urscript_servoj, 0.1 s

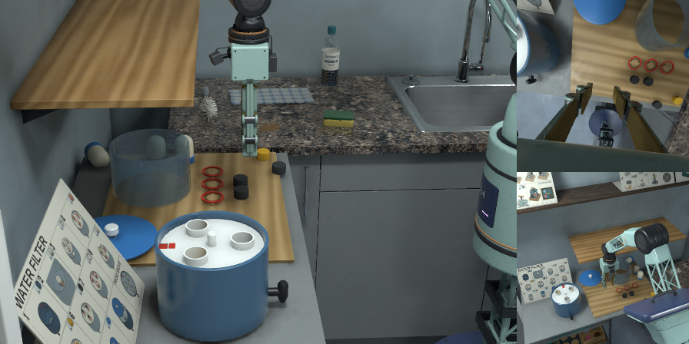R joints -10 32 102 1 45 9, 770 135 225, 0 1 -100, 0 -100 -1, 54. Torso joints 216. Camera 837 1749 946, -5 -89 -45, -100 5 0
servoj([-0.1740, 0.5620, 1.7844, 0.0201, 0.7924, 0.1596])
rq_move(176)
set_torso([0.216])

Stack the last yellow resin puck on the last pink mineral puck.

servoj([-0.1018, 0.5619, 1.8321, -0.0036, 0.7505, 0.1047])
